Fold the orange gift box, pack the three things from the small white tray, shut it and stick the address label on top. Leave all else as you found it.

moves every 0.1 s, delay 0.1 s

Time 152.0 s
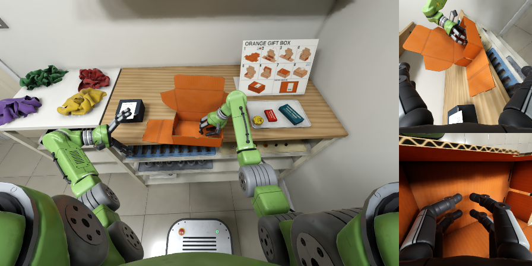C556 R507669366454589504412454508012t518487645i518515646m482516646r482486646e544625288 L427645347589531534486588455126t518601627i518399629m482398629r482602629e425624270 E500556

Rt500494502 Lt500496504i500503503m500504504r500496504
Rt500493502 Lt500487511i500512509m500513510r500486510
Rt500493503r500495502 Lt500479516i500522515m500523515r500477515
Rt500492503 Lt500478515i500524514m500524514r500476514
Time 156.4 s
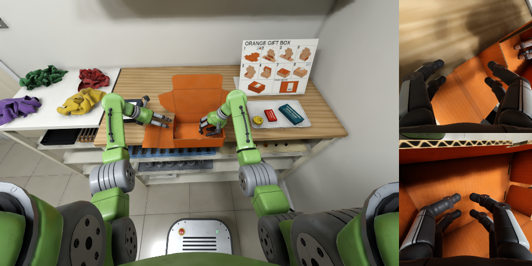C556 R506668366454589503412453508015t519484646i518515646m482516646r482484647e544624289 L450664378555579528578464448082t518549646i518451647m482452647r482549646e437615287 E500556

Rt499488503
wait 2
Rt499489504r500493503 L500488503
L499477504500501500500t500497500i500502500m500499500r500497500
L493479496509510500500t500496500i500505500m500506500r500494500
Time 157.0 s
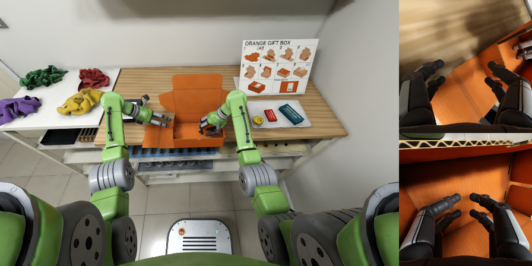C556 R507668366454589504412453508015t519484646i518515646m482516646r482484647e544624289 L449659379555579528577464448081t518549646i518451647m482450647r482549646e437612288 E500556

Re501503497 L487492484518520501500t500484499i500524498m500525498r500476498e493511486
L484497478523525502500t500499500i500501500m500501500r500498500e493516481
L484498477524525502500t500495500i500506500m500507500r500494500
Rt499490503 L484499477525524502500t500506501i500491501m500491501r500510501
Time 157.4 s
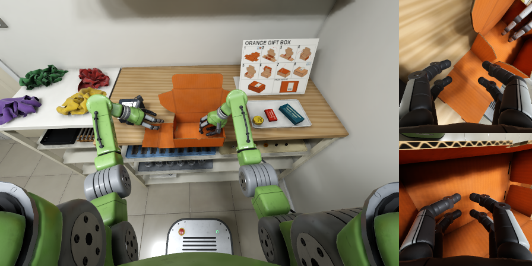C556 R507667367454588504412453508015t519484646i518515646m482516646r482484647e544624289 L443655371563571531556486419065t518542646i518461647m482460647r482538646e434617281 E500556

L484499477525524503500i500495500m500496500
Rr500493502 L484499477526523503500m500495500
L484498477527522503500
L484499477527521504500
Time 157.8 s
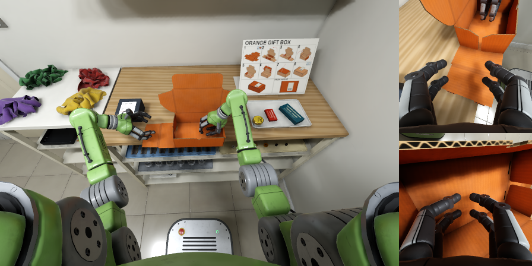C556 R507668367454589504412453508015t519484646i518515646m482516646r482484647e544624289 L436655361571561535526523406072t518544647i518456647m482456647r482544647e432621274 E500556

L484499477528520504500
Rt498491503 L484499478528519504500
L485499478529518504500
L485499478529517505500
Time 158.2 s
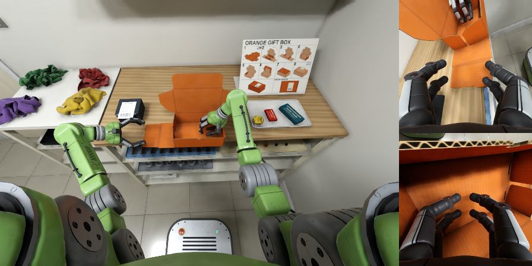C556 R507668367454589504412453508015t518485646i518515646m482516646r482484647e544624289 L429654351578550538499561421072t518544647i518456647m482456647r482544647e430625269 E500556

L485499477530516505500
L484498477530515505500
L484499478531514505500
Rt499491504 L484499478531513506500
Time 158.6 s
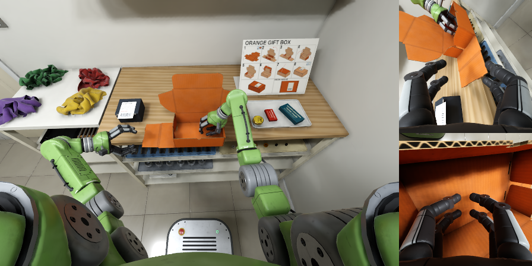C556 R507668367454589504412453508015t518485646i518515646m482516646r482484647e544624289 L422653341583538541480588458072t518544647i518456647m482456647r482544647e428627265 E500556

L486502479529512506500t500498500i500502500m500502500r500497500
L492518487518508503500t500496499i500506499m500507499r500493499
Rt500491503 L498536497507503501500t500483497i500524496m500525496r500476496
Rr500494501 L502545501t500497500i500504500m500504500r500496500
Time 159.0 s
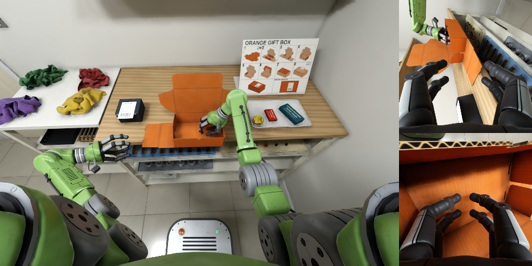C556 R507667367454589504412454508014t518485646i518515646m482516646r482484647e544623289 L418660336586530541472595488059t518539646i518463646m482464646r482536646e425629264 E500556

L502546501t500502501i500496501m500495501r500505501
L502546502499500500500
L503545503500499499500t500504500
Rr500494502 L507542505500499499500
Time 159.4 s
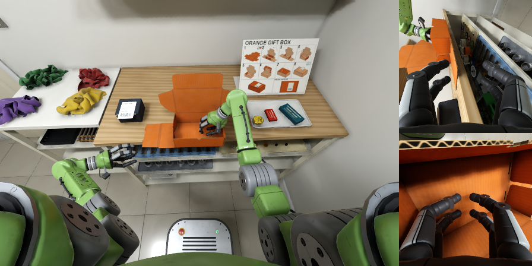C556 R507668367454589504412454508014t518485646i518515646m482516646r482484647e544624289 L419679336587528541474596489064t518540647i518460647m482460647r482540647e421634267 E500556

L512537508500499499500
L523525514
L531511519t500497500i500503500m500503500r500497500
L526491514499500502500t500495500i500507499m500507499r500493499
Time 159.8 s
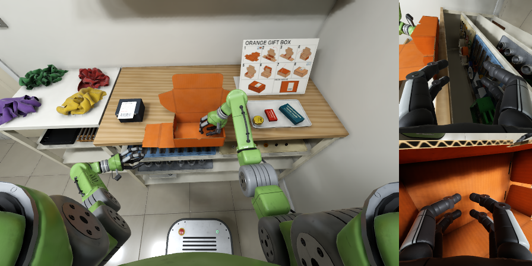C556 R507668367454589504412454508014t518485646i518515646m482516646r482484647e544624289 L429690342587527541476596489063t518540646i518461647m482460647r482540647e423637270 E500556

Rr500495502 L515472507499501503500t500483497i500524495m500524495r500476495
L508463502499502502500t500496499i500506499m500506499r500494499
Rt500492503 L507462502499502502500t500500501i500498501m500498501r500502501
L508462503498504503500t500504501i500492502r500508502
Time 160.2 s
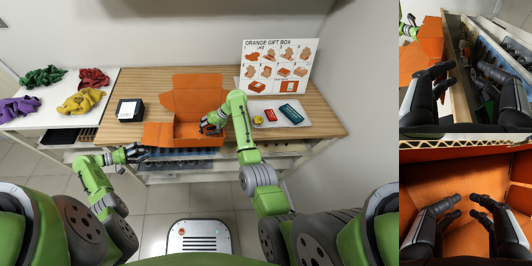C556 R507668367454589504412454508014t518485646i518515646m482516646r482484647e544624289 L431677343587531539472595488045t518533646i518471645m482472645r482529645e429637266 E500556

L511463504498506505500t500502501i500494501m500492502r500505501
L513464505497509506500m500494501
L515464505497511507500t500500501i500501500m500499500r500499500
L517466506497512508500t500499500i500501500m500499500r500499500
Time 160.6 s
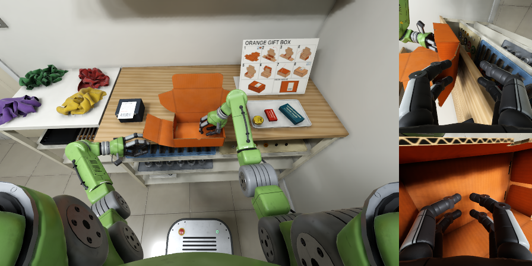C556 R507668367454589504412454508014t518485646i518515646m482516646r482484647e544624289 L436662344587540527462592488052t518534647i518466646m482466647r482534646e431632268 E500556

L518470507498513509500
L520475508498515509500m500499500
L521478509499516508500t500501500i500499500m500498500r500501500
Rr500495501 L520484515499513506500e500474525
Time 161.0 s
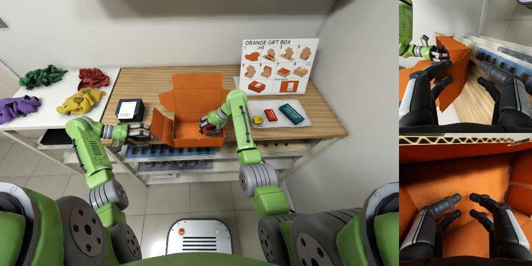C556 R507668367454589504412454508014t518485646i518515646m482516646r482484647e544624289 L444651347585552509449586495051t518533646i518467646m482467647r482533646e431623276 E500556

Re501506498 L519489522499510503500i500498500m500497500r500502500e499474527
Rt501491502 L519493528500506501500t500501500
L521496529m500497500
Rt501490503r500495502 L525497525500499500500m500499500
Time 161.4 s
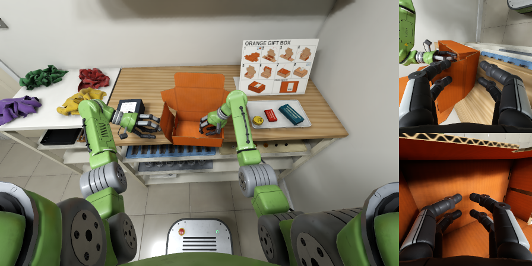C556 R507669367453588505412453508013t518486645i518515646m482516646r482484646e544625288 L452649357584554499446584500054t518535647i518465646m482464647r482535646e431617287 E500556

Rt501490503 L529500519500497499500m500501500
L526501511501496498500
Rt501490503 L520502504501497496500
Rt501490504r500495503 L516503501500499496500i500500501
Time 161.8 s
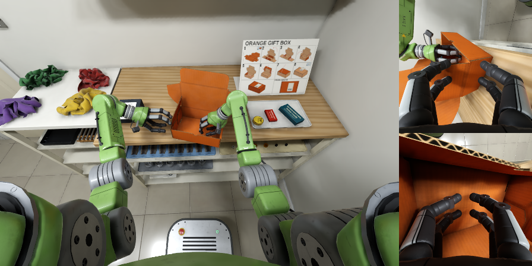C556 R507669367453588505412453508014t519486645i518515646m482516646r482484646e544625288 L462649362586551502449586499053t518535647i518466646m482465647r482535646e434620289 E500556

Rt501489504 L515503501500499496500t500501500i500498501m500499500r500501500
L516503501500499501500
R501508496 L516503500500499507500i500495501m500499500
Rt500490503 L513502500500499511500i500494501
